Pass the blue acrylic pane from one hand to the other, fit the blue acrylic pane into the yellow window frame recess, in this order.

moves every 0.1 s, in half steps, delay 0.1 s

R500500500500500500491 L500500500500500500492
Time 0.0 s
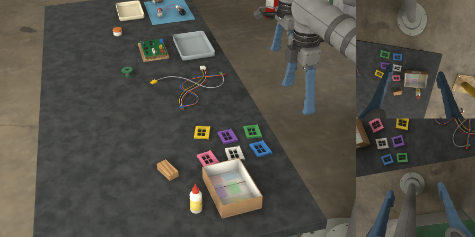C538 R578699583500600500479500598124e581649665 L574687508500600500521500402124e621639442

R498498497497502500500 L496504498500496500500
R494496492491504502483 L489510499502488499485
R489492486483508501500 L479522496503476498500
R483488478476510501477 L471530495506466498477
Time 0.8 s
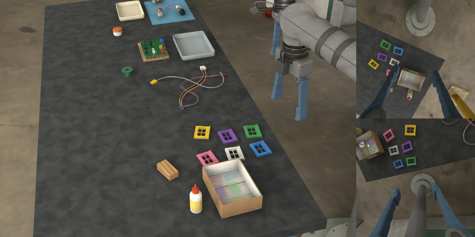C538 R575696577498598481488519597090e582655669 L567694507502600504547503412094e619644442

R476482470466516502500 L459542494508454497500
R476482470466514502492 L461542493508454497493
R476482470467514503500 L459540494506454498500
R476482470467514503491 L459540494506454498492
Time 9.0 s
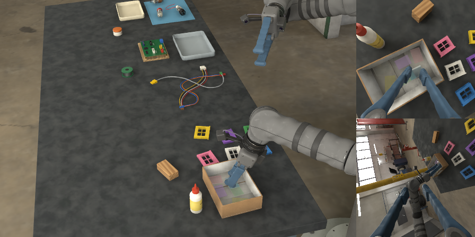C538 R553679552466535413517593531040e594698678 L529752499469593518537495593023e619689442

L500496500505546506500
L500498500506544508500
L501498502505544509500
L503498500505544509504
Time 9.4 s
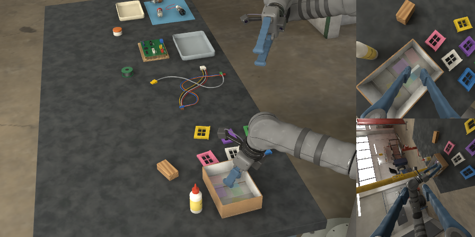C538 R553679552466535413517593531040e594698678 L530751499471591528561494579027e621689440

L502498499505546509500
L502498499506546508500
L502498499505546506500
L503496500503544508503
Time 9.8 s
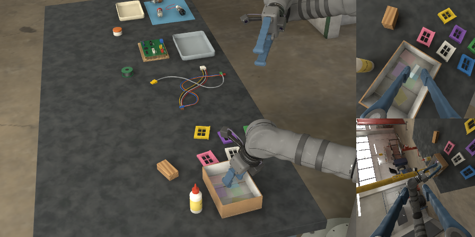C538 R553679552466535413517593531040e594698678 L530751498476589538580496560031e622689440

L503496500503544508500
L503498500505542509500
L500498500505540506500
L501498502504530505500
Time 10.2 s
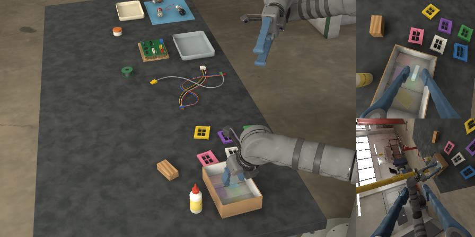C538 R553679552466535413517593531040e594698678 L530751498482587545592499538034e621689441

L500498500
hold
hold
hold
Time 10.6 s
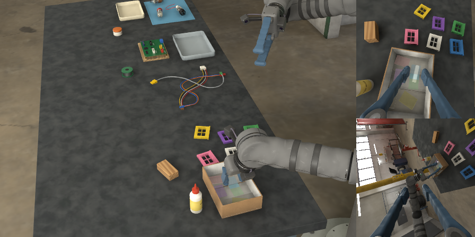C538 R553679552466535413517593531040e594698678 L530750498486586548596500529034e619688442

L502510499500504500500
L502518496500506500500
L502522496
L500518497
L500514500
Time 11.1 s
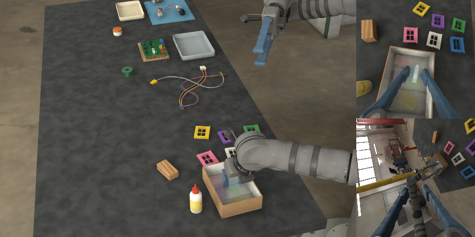C538 R553679552466535413517593531040e594698678 L531753498487586549597500526034e619689443

L500510500
hold
L500504500500500500490
hold
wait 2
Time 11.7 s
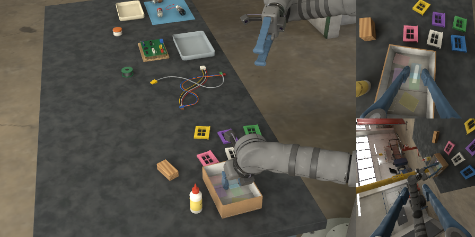C538 R553679552466535413517593531040e594698678 L531754498487586549597500526034e619690443

hold
hold
hold
L501498502500500500494
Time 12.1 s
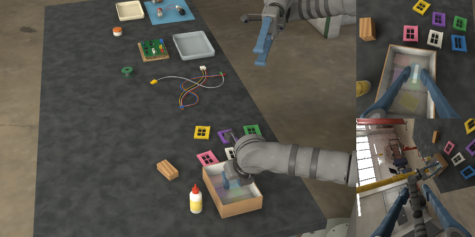C538 R553679552466535413517593531040e594698678 L530754498487586549597500526028e619690443

L501488502
L501464502
L500438500
L499428498
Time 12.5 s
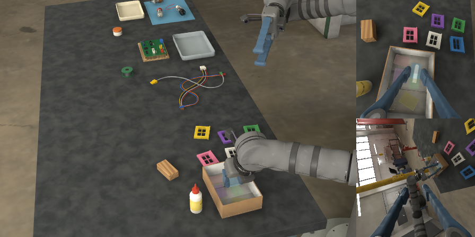C538 R553679552466535413517593531040e594698678 L531751498487586549597500526028e619689442

L502434499
L500456500
L500476500
hold
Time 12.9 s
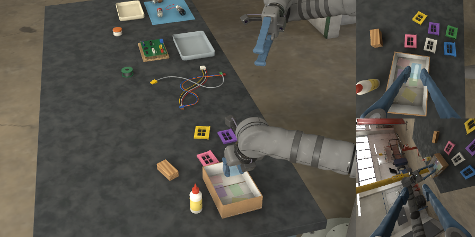C538 R553679552466535413517593531040e594698678 L531741498487586548597500526028e619684441

hold
hold
R498500501 L502490506503500495500
R498502504 L506476513507498487500
R496504508 L507458522514496476500
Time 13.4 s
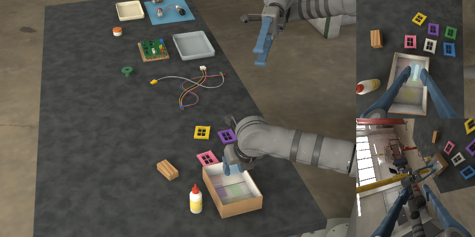C538 R553679552466535413517593531040e594698678 L531740498488586549597499526028e618683441

R493504511 L511444530519494470500
R491504512 L512436534523494464500
R491504512 L511434537524494463500
R491504512 L513436539524494463500
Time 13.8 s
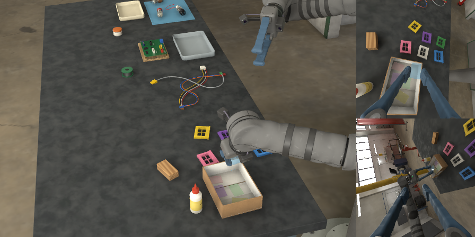C538 R552680553466535413517593531040e595699679 L532732502499582557594482528028e614680445

R491504512 L511440537524494463500
R493506513 L511446537523494461500
R493506513 L510450538526494462500
R491506512 L510454538526494462500
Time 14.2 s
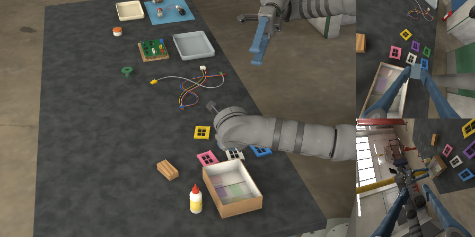C538 R551680555466535413517593531040e596699681 L534722509514572568586458527028e608677451

R490506510 L511460537524492463500
R489506509 L511464537523492461500
R488508507 L511466537523494461500
R488508504 L510468535524494463500
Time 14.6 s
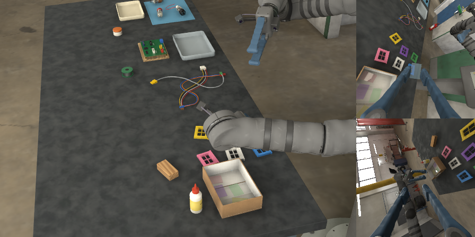C538 R549681557466535413517593531040e597699682 L536714515525557579574436523028e603677458

R488510501 L510468535524494463500
R489508496 L511468537526494462500
R491508492 L510468535526492462500
R491508489 L510468535526492462500
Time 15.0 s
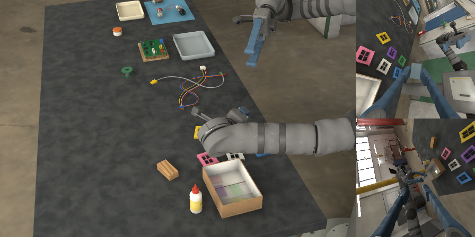C538 R547683557466535413517593531040e598699682 L538709521532539586557419515028e600679464

R493508488 L509468534524492463500
R493506488 L508468537524494463500
R493506488 L508468537524494463500
R494504487 L510468535524494463500
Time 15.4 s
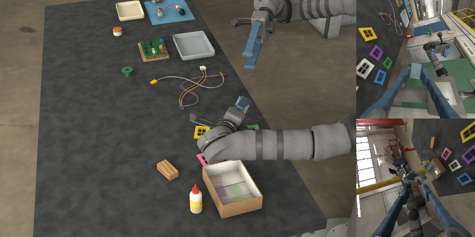C538 R546684555466535413517593531040e597700680 L539703527534518592537407505028e600685466

R494504487 L509468534526492462500
R494504487 L508468532526492462500
R494506487 L506468533526492462500
R494506487 L506468533524492463500
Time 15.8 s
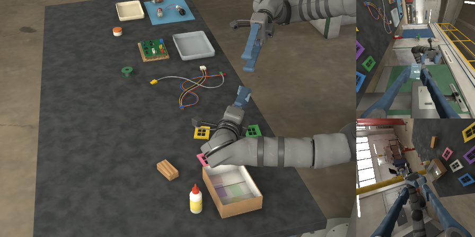C538 R545685553466535413517593531040e595701678 L541698533533497594516402492028e602692466

R494506487 L506468533524492463500
R496504488 L505470529523492464500
R496504488 L505472526522494467500
R497504490 L505476522519494472500
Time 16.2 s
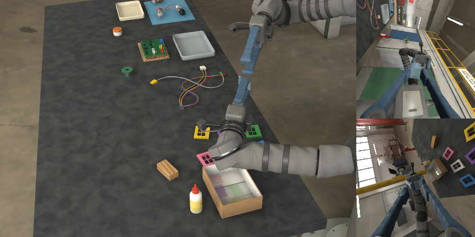C538 R544686551466535413517593531040e594701676 L542693539526478594495402478028e607701464

L502482516514496479500
R498502497 L502488509
hold
hold
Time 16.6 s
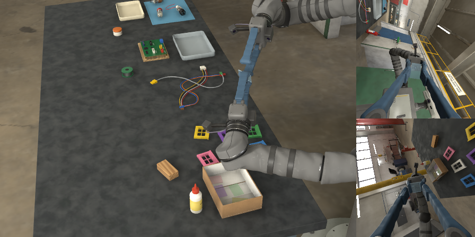C538 R544686550466535413517593531040e594702675 L542689542520466592483406470028e610707463

hold
R498502494
R496506485
R493508478
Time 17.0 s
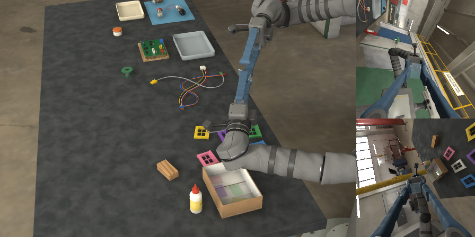C538 R543687549466535413517593531040e593702675 L542689542520466592483406469028e611707463

R491510476
R494508479
R496506485
R497504492
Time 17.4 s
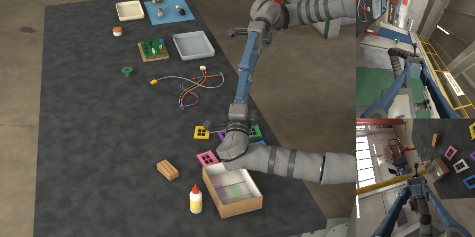C538 R542688545466535413517593531040e592703672 L542689542520466592483406469028e611707463

hold
hold
R500500500500502500482
hold
R502500499
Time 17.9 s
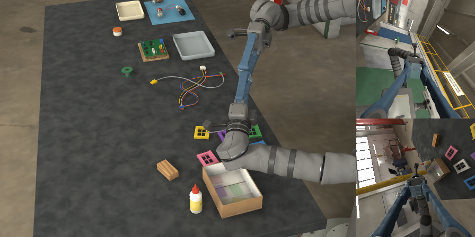C538 R542688545465535413517593531040e591703671 L542689542520466592483406469028e611707463

hold
hold
hold
R500500500500498500493 L500500500502500499514
R500500500500498500504
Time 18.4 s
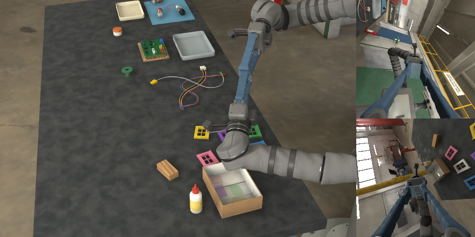C538 R542688545465535413518593531028e591703671 L542689542520466592483406469028e611707463

hold
L500500500500500500500
hold
hold
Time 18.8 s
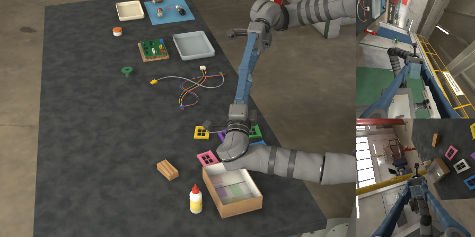C538 R542688545466535413517593531028e591703671 L542689542520466592482407469042e611707463

R502498506 L498504494
R508494517 L496508482
R508494532502506496500 L490512462
R502502547506512488500 L486514437
R490514546510520480500 L482508422
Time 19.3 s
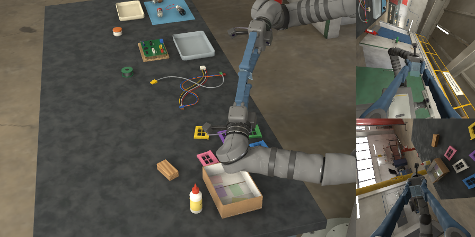C538 R543688547465536413518593531028e592703673 L542690540520466592482407469042e611707463

R479528535515524473500 L483498420
R469540522518528471500 L484490428
R466544514516528469500 L488488443
R463546511516530469500 L492488461
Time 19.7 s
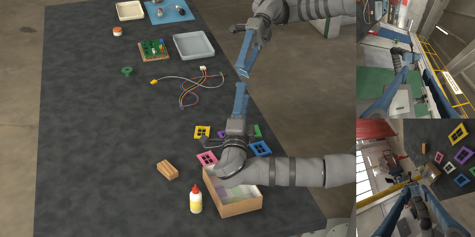C538 R540692553460546421534588534028e592699675 L539691527519466592482407469042e609703462

R463546511516530469500 L497494480500500500500
R465546510519530470500 L498496491
R466548512519530470500
R466546512519530470500
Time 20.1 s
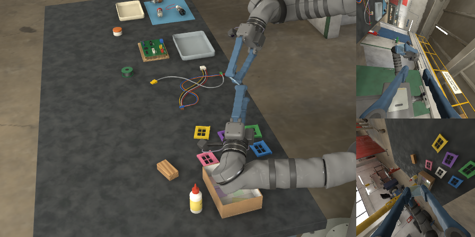C538 R534700555458561433555576534028e587695670 L538689522519466592483407469042e608701462

R466546512516530469500e471478457
R466546512516528469500e471478454
R466546512518528471500e473478453
R467544510518528471500
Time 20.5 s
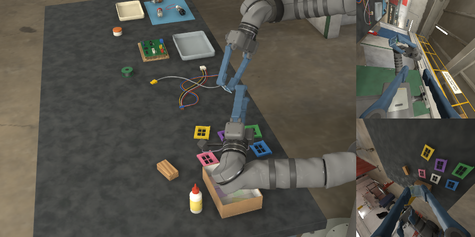C538 R528708557460575447573561530028e582691663 L538689522519466592483407469042e608701462

R467546510518530471500
R467546510518530468500
R465544510516530469500
R467544510518530471500
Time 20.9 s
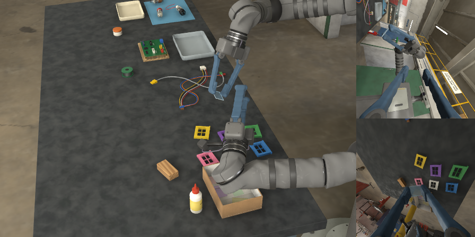C538 R522715559467586462587543522028e578686655 L538689522519466592483407469042e608701462

R467544510518528471500
R467544510518528471500
R467544510518528471500
R467544510518530471500
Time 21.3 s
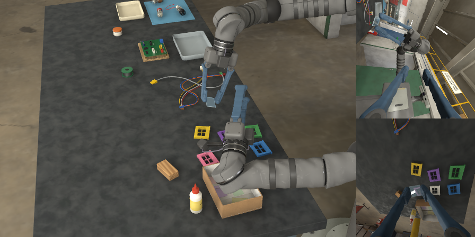C538 R516723561478594476596525510028e574682645 L538689522519466592483407469042e608701462

R467546510518530471500
R470558511516528472500
R476580509514524476500
R482592506510518484500
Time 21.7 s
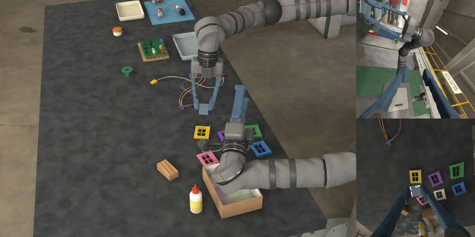C538 R511731562493599488600507495028e572678631 L538689522519466592483407469042e608701462

R490588503507510492500
R494572502
R498552501
R500536500
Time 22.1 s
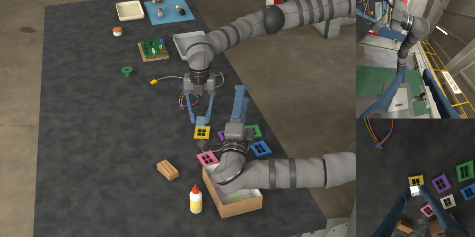C538 R509746563500600493599499487028e572682621 L538689522519466592483407469042e608701462

R500518500
R500508500
hold
hold
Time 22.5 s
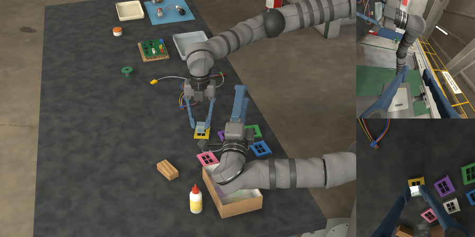C538 R509750563499600493599500487028e573684621 L538689522519466592483407469042e608701462

R503504500
R504508499
R504512499502500499500
R504514499e503514495
R504512499
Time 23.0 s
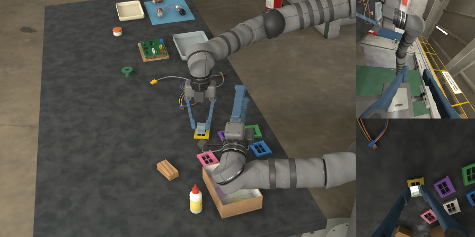C538 R509751563499600493599500487028e573685621 L538689522519466592483407469042e608701462

R504512499
R500510500
hold
R497504500
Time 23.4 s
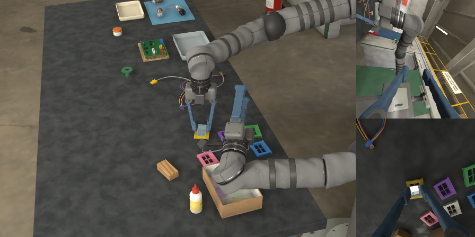C538 R510753563500600494599499487028e574687621 L538689522519466592483407469042e608701462

R496504501
R498504501
R502504499
R502504496
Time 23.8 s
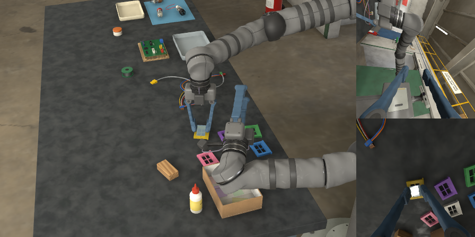C538 R509754563500600494599499487028e574687620 L538689522519466592483407469042e608701462

R501504494
hold
R500504497
R500506500
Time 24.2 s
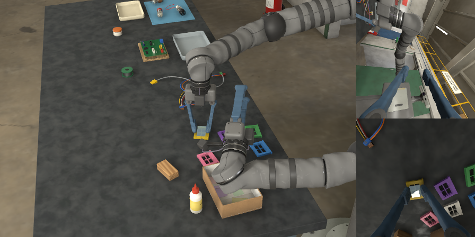C538 R509754562500600494599499487029e574687620 L538689522519466592483407469042e608701462

R500508500
R500508500
hold
hold
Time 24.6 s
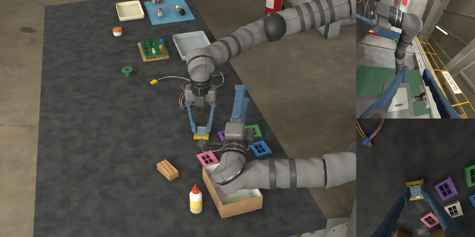C538 R509755562500600494599500487029e574687620 L538689522519466592483407469042e608701462

R500502500
R500500500500500500510
R500500500500500500507
hold
hold
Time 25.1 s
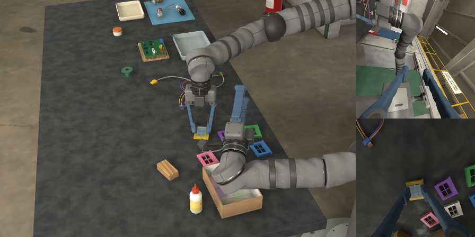C538 R509755562500600494599500487038e574687620 L538689522519466592483407469042e608701462

R500500500
R500496500
R500492500
R498492494
